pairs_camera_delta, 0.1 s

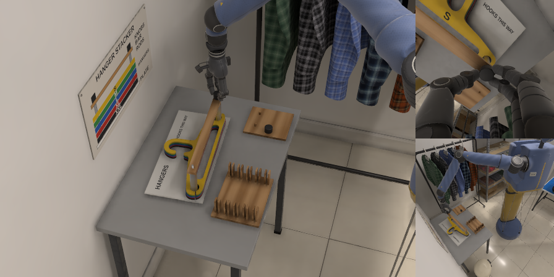R 40 -171 2375, 4 71 70, -36 -64 68, 20, tips 0 -21 176, 15 24 178, -15 20 177. Base. Camera 2504, -3 -71 -71

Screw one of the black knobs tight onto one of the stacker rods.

position x=-2 y=+0 z=+0 rotation rx=+0.4 ry=-0.8 rz=-0.7 grip=-15 thumb thumb_x=+0 thumb_y=+13 thumb_z=-5 index index_x=+0 index_y=-11 index_z=-3 middle middle_x=+0 middle_y=-9 middle_z=-3 | base forward=+0 left=+0 turn_left=+0.0
